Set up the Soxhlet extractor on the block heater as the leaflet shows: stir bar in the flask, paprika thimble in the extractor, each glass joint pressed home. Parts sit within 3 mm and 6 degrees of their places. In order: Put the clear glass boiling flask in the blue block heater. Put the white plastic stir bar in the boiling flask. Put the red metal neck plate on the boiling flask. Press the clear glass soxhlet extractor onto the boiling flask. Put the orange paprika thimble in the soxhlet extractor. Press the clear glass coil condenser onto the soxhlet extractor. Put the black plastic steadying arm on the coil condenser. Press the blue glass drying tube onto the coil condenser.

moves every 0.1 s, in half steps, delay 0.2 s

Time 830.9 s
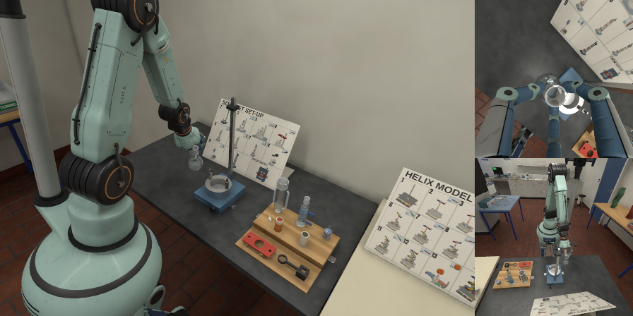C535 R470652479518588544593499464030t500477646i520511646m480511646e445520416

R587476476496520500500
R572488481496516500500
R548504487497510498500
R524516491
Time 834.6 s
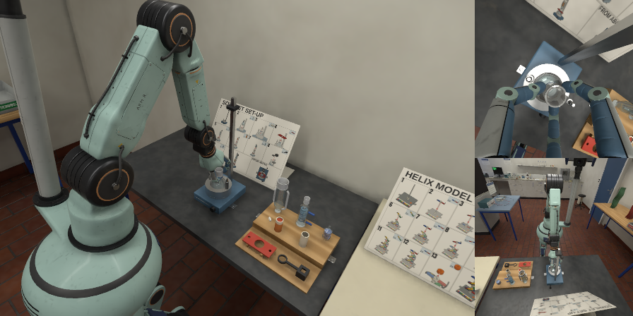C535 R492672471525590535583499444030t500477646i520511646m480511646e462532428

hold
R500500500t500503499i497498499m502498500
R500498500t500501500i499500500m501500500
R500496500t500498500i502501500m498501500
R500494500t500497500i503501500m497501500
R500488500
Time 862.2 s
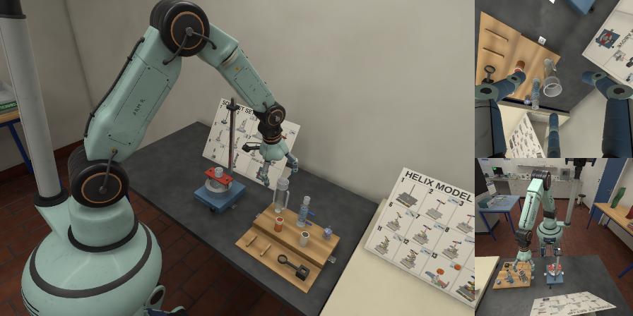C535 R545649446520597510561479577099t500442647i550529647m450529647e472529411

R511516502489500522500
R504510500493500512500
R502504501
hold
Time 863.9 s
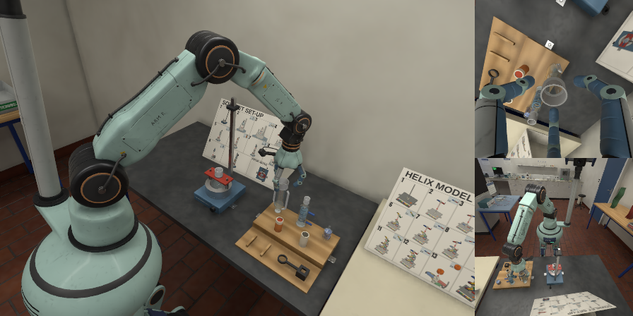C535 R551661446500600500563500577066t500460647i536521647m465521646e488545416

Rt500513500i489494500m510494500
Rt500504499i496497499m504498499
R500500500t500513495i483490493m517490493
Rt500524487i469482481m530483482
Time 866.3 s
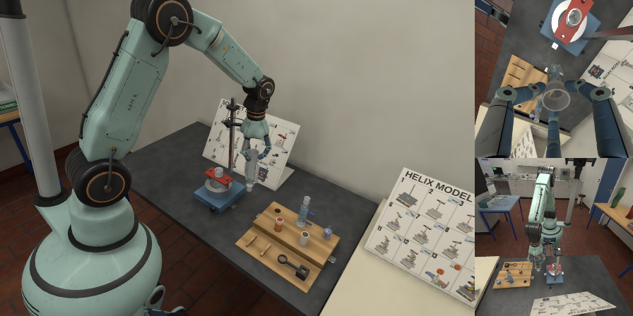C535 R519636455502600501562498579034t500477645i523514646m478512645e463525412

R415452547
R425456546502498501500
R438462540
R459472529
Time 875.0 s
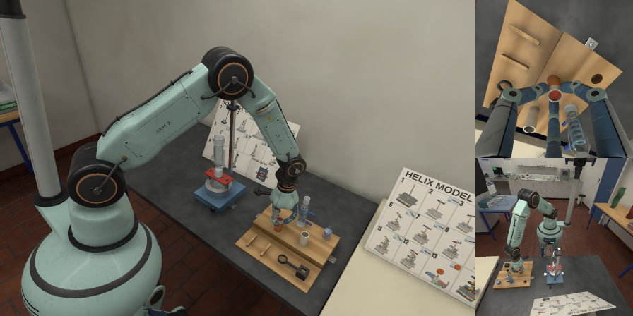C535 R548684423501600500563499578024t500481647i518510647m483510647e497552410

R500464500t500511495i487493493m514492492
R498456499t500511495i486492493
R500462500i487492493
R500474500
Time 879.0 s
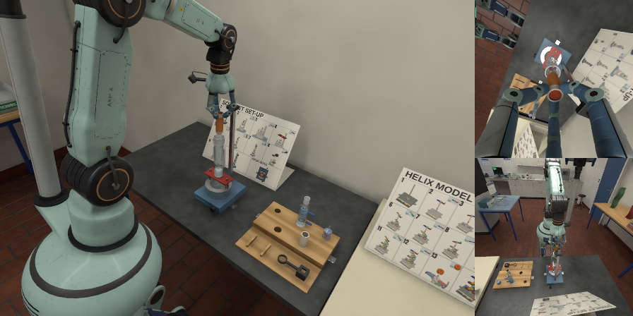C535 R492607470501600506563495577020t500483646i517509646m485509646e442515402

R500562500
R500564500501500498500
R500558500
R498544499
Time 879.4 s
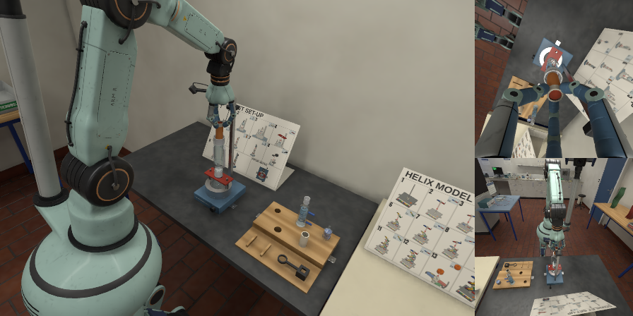C535 R492618470501600506563495577020t500483646i517509646m485509646e444516404

R500526500
R500512500
hold
hold
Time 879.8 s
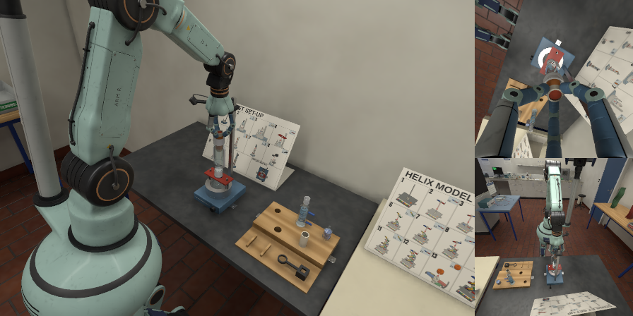C535 R492626470502600507563494577020t500483646i517509646m485509646e447517408

R500500500
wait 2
Rt500505498i493496497m506497498
R500496500503500499500t500501500i499500500m501500500
R504486498505498496500t500498500i502501500m498501500
R509478494507496492500t500496500i504502500m497502500
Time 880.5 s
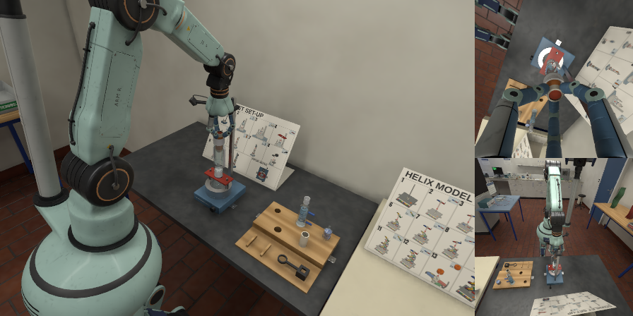C535 R492626470502600507563494577020t500483646i517510646m484509647e447517408

R530482481511490486500t500489499i509505499m491505499
R556494466514484481500t500477500i519511500m481511500
R575514457515484476500t500479500m482510500
R587534452511484470500i511507500
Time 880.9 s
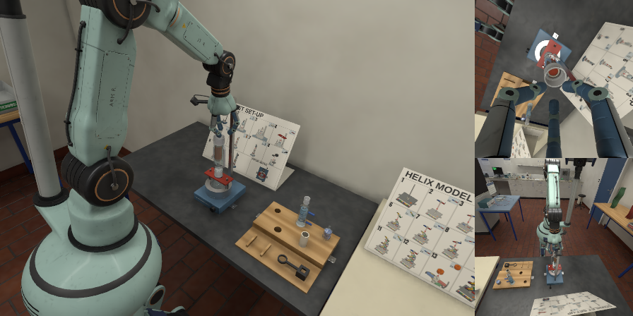C535 R497622468509599514558483580034t500475646i523513646m479512646e444515403

R588544451509486466500
R587546452506486464500
R586546451500488465500
R588548451496488467500
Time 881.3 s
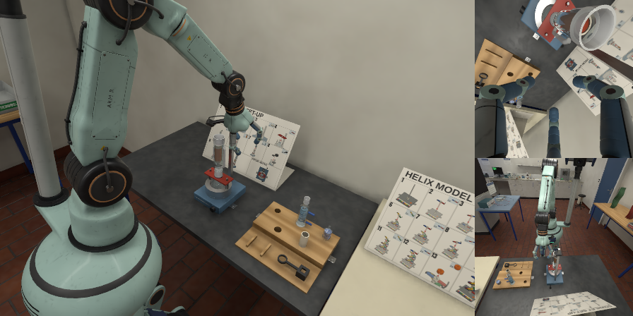C535 R516629458527593525542465584069t500457646i537521647m464521647e446515401

R590548452490488482500
R593548451481488496500
R595546452477488507500
R593546451475488518500
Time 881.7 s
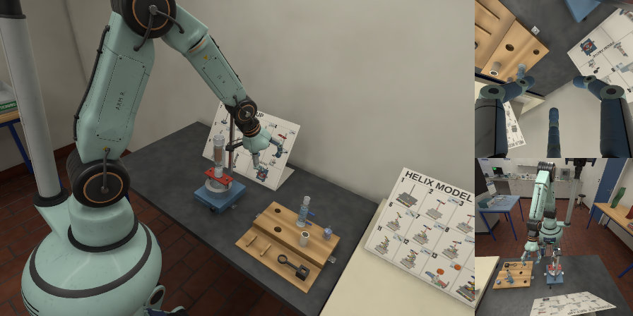C535 R536639448540588524528464589069t500457646i537522647m463521647e457519405

R593546451477488523500
R594546454477486526500
R585542460482488526500
R574536463486490527500
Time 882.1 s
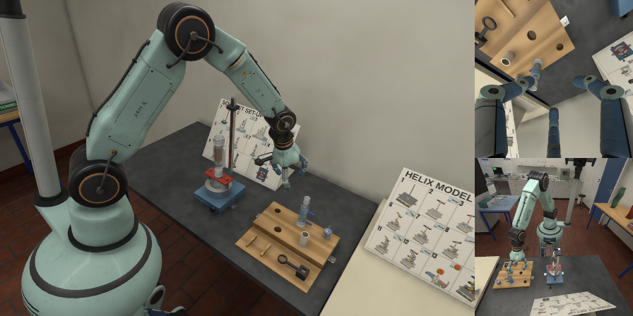C535 R556649438526596511522483596069t500457646i537522647m463521647e476530408

R551526475490492524500
R532516486492494521500
R516506493496498514500
R507502497499500506500
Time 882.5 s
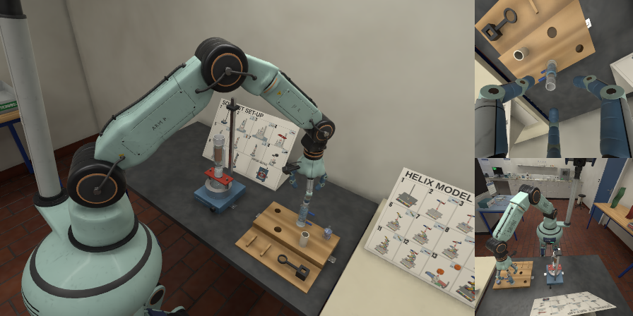C535 R569656431506600502517497599069t500457646i537522647m463521647e494547409

R502502501499500502500
hold
hold
hold
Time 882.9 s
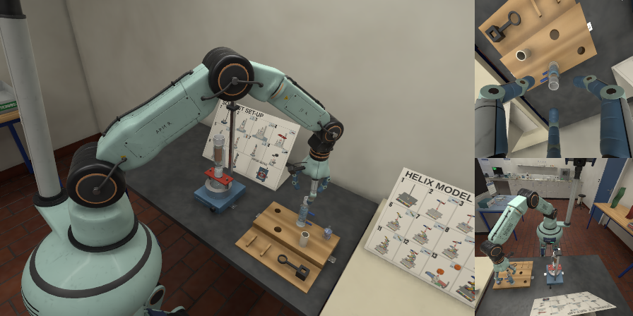C535 R570657430501600500516500599069t500457646i537522647m463521647e498552409

hold
R498510499t500511500i490494500m510494500
R498522499t500512500
R500540500t500512500i490494500m510494500
R500550500t500512500i490494500m511494500
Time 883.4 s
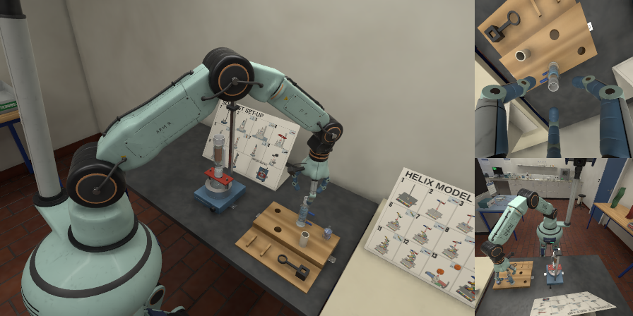C535 R570658430501600500516500599060t500462646i533519647m467519647e498552409

R500544500t500511500i490494500m510494500
R500530500t500512500i490494500m511494500
R500516500t500512500i489494500m511494500
Rt500506500i494497500m505497500
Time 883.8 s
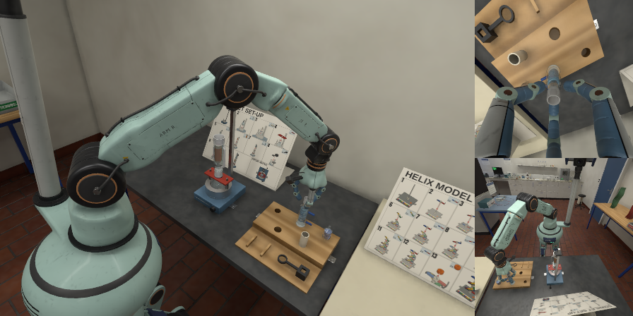C535 R570668430501600500516500599031t500477646i521512647m479512647e500556410

Rt500508496i488493494m512493494
R500498500t500516491i479487486m522487485
R500492500t500522486i473484479m528484478
R500482500i474485481m527485480
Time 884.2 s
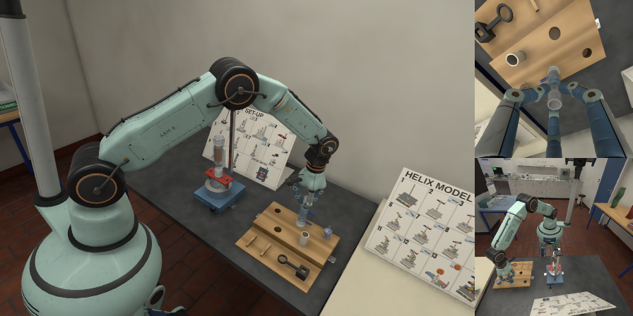C535 R570669430501600500516500599016t500485646i514508646m486508647e501557410

R500470500t500520488
R500460500
R500464500t500522486i471484478m529483477
R500476500t500525484i468482474m532481473
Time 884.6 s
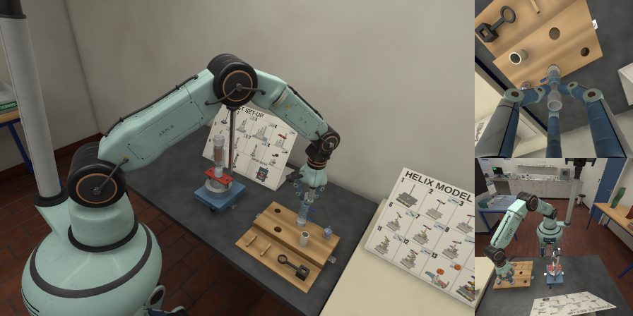C535 R570664430501600500516500599014t500486645i514508646m487508646e500555410

R500490500t500527481i466481470m535480469
hold
Rt500527482
hold
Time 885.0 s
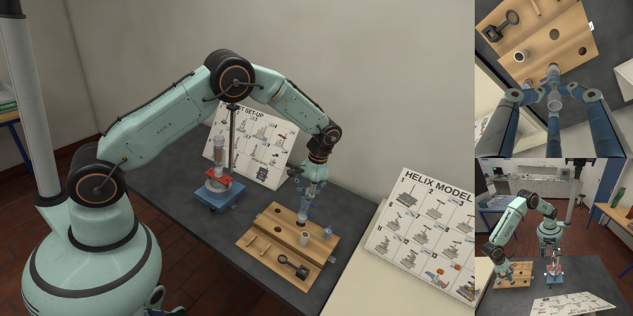C535 R570660430501600500516500599014t500486645i514508645m487508646e498553409

hold
R492492502
R481482507
R465466519500498500500
R450452528
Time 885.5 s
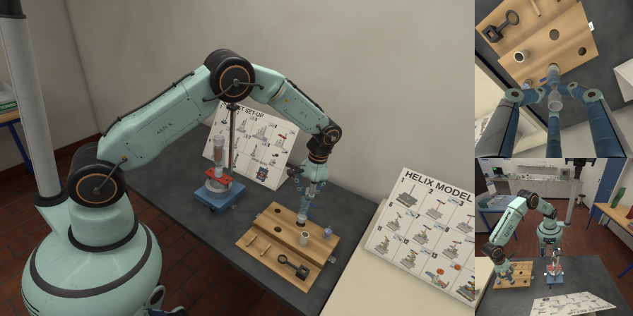C535 R569659431501600500516500599013t500487645i513508645m487508646e497551409

R437440534
R429432536500500500500
R426430537
R428432538
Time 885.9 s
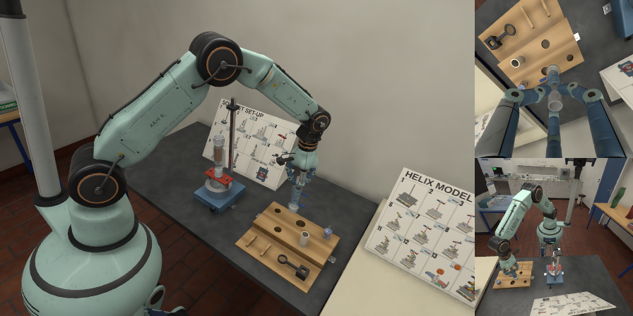C535 R560650436501600500515500599013t500487645i513508645m487508646e489542410

R428432538502498501500
R428432538
R428430538
R427430540
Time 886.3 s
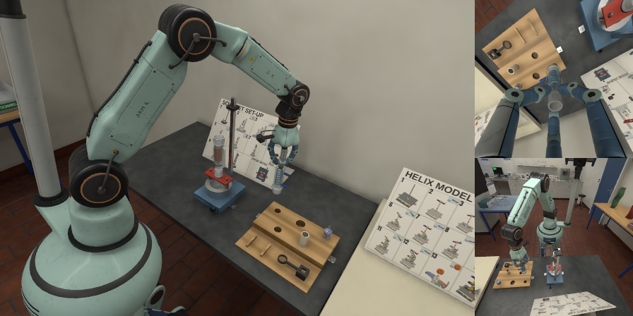C535 R543635444502600501515499599013t500487645i513508645m487508646e474530410

R427430540
R428432538
R428430538
R427430540501498503500
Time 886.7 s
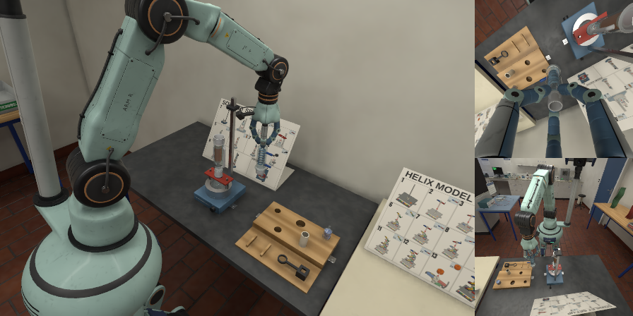C535 R527620452502600501515499599013t500487645i513508645m487508646e460522408

R427432540
R428432538
R429432539500500500500
R431436537
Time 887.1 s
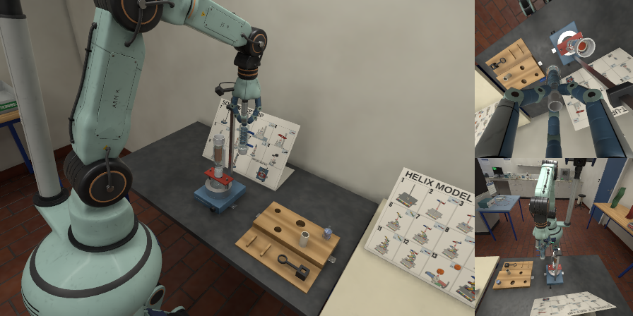C535 R511605460502600502514498599013t500487645i513508645m487508646e449517404

R440450534502498501500
R451468527
R468490518
R485506510
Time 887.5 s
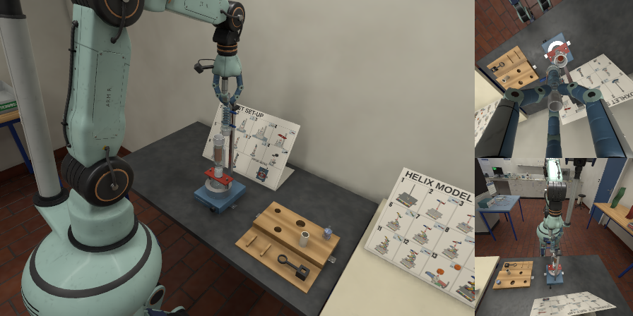C535 R495591469503600502513498599013t500487645i513508645m487508646e441514400

R496510502
R499504502
hold
R500500500t500526483i466481470m535480468
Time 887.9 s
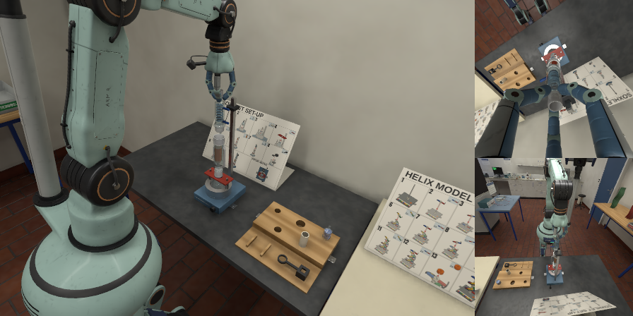C535 R492592470502600502513498599013t500487645i513508645m487508646e440514400

hold
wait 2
R500510500
R498520499503500499500
R498528499
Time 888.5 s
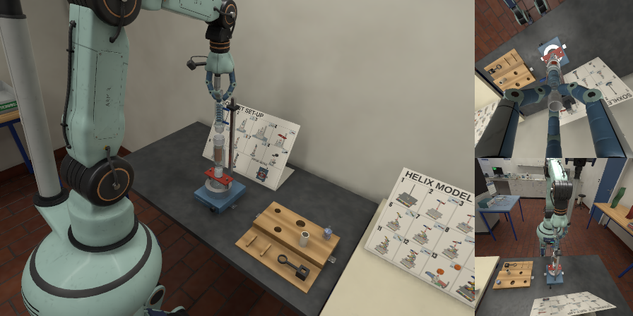C535 R492593470502600502513497599013t500487645i513508645m487508646e441514400

R501532498
R500534500
R500534500
R500530500
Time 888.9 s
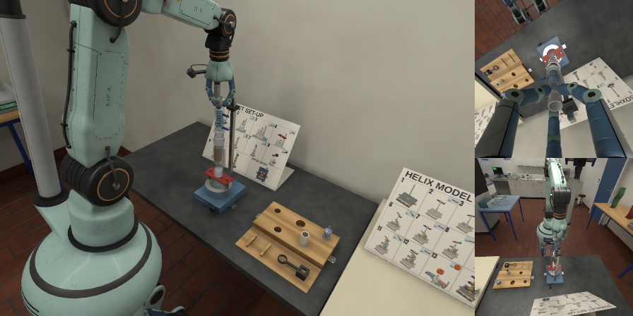C535 R492600470502600503513496599013t500487645i513508645m487508646e441514401

R500524500
R500520500
R500526500
R500526500t500526482i466480471m535480470
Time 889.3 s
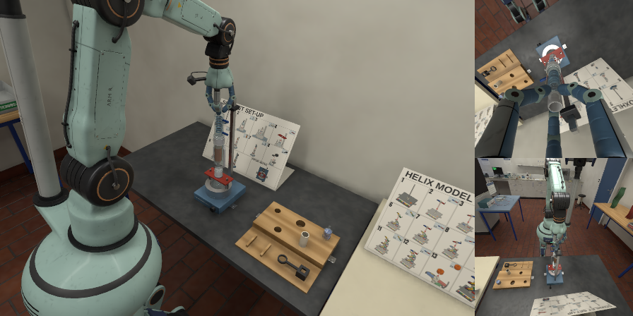C535 R492603470503600504513496599013t500487644i513508645m487508645e442514401

hold
R500514500
R502504501
R502496501
R500488500
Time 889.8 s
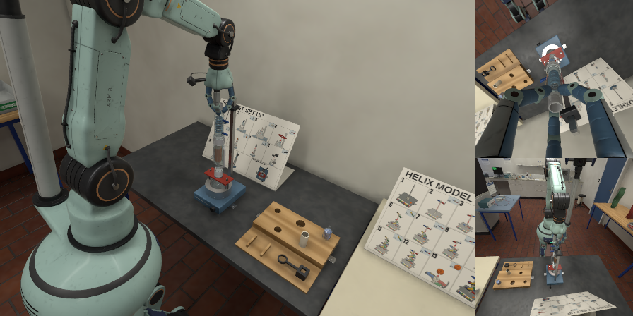C535 R492604470503600504513496599013t500487644i513508645m487508645e442514401

R500488500
hold
hold
hold
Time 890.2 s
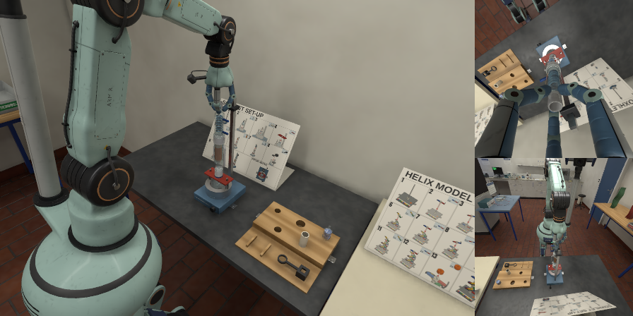C535 R492602470502600504513496599013t500487644i513508645m487508645e442514401

R500504500
R498508499
R498506499
hold
hold
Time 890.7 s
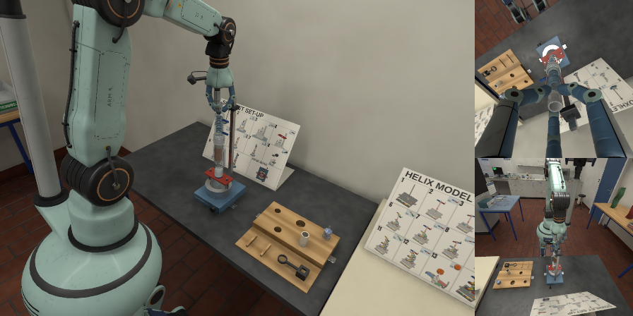C535 R492603470502600503513496599013t500487644i513508645m487508645e442514401

Rt500514493i481489488m520489488
R502496501t500501500i499500500m501500500
R500486500500502500500t500498500i502501500m498501500
R501474498t500496500i503502500m497502500
R501452494500504500500t500489500i509505500m491505500
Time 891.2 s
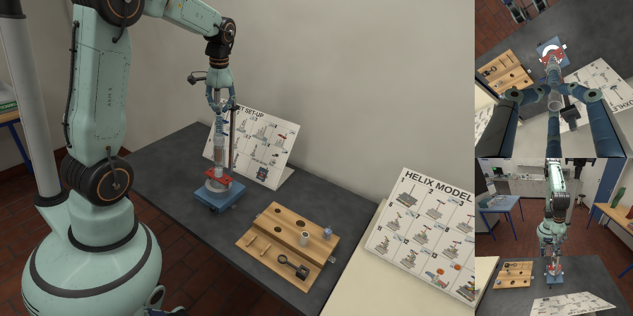C535 R492603470502600504513496599016t500485645i515509646m485509646e442514401

R505436489499508502500t500474501i522512500m478513499
R510442476500510500500t500474501i523513500m477513500
R517464461501510498500t500481501i516509500m483510500
R522502445504510498500
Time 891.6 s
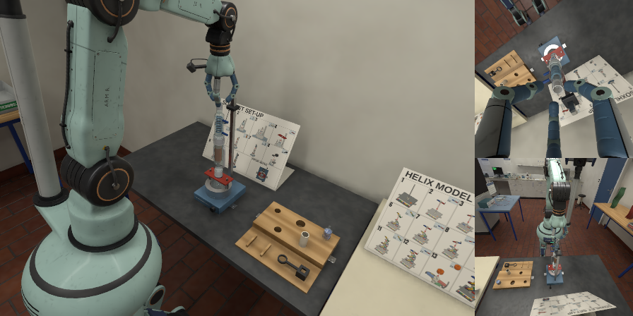C535 R493592468502600503518496598049t500467646i528516646m472516646e440514399

R526534434507510492500
R531552423513510482500
R533556419517508475500
R534560418518508471500
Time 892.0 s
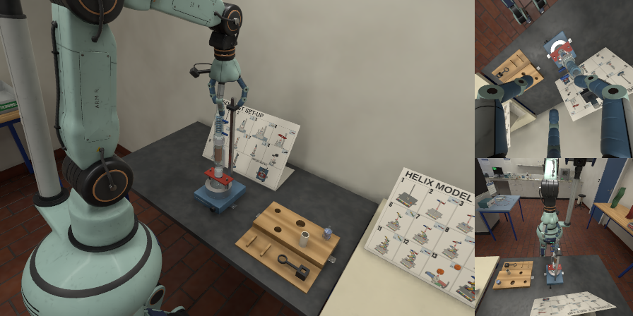C535 R498594456507599508525491596075t500455647i539522646m460523646e436512392

R534562420517510468500
R538562422513510468500
R539562423506510471500
R543562425499510478500
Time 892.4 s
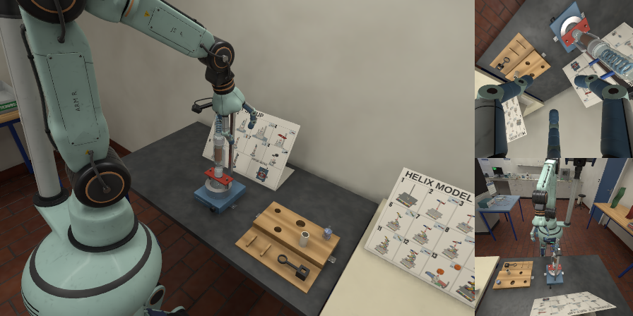C535 R507607439528594520527472592075t500454647i539522646m460523646e425511384

R546564428494512487500
R550564430491512492500
R553566429491510495500
R554566430490510497500
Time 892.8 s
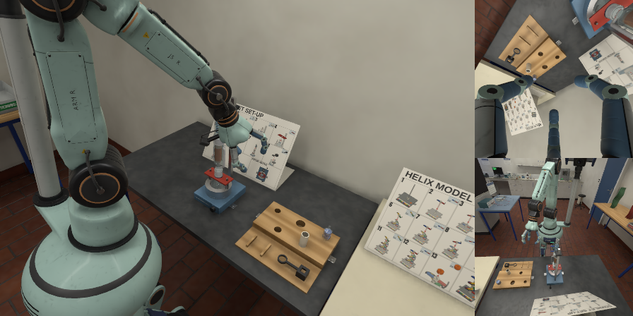C535 R518622421542589516531469590075t500454647i539523646m460523646e429511388

R557564434490512497500
R557564436490512497500
R562566437489510498500
R563566438491510499500
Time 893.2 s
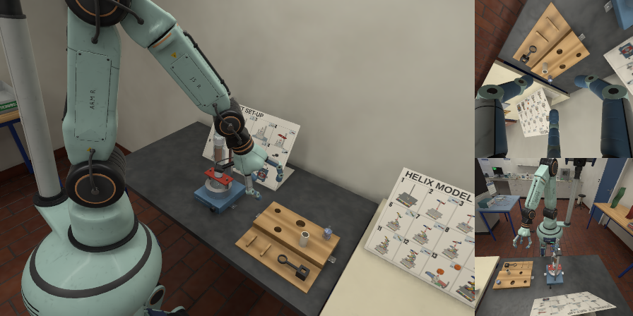C535 R530636407545589507537474589075t500454647i539523646m460523646e447514393

R565566439494510499500
R568566443496510500500
R569566444496510502500
R569570448498510508500
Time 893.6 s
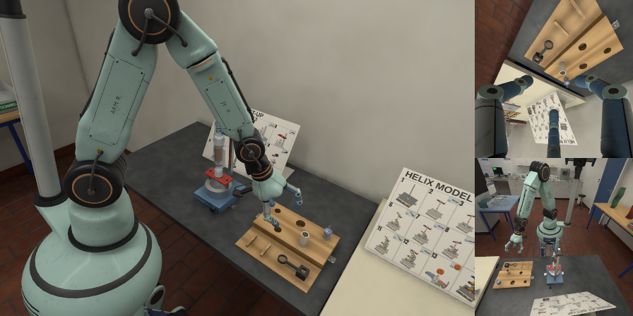C535 R542648396545589500543478588075t500454647i539522646m460523646e463520395

R567574452501512514500
R561582457503512523500
R550588467505512531500
R534588479505512534500
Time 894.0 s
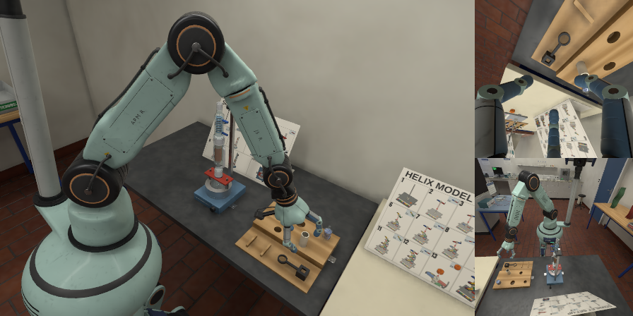C535 R557664386537593496552483584075t500454647i539523646m460523646e483532392

R522578487507512535500
R513554494507508530500
R507532497505504526500
R503516499504502516500
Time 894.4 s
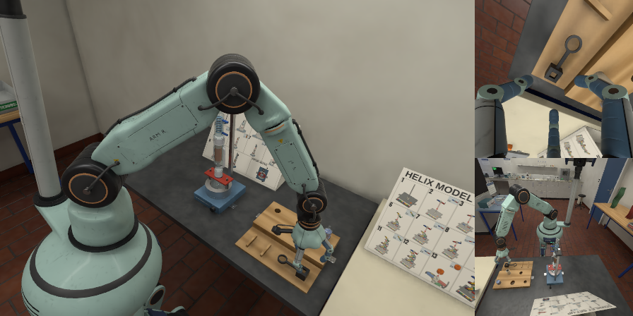C535 R563682382511599498562495578075t500454647i539522646m460523646e501549389

R500508500502500508500
R500502500
R500500500500500500500
hold
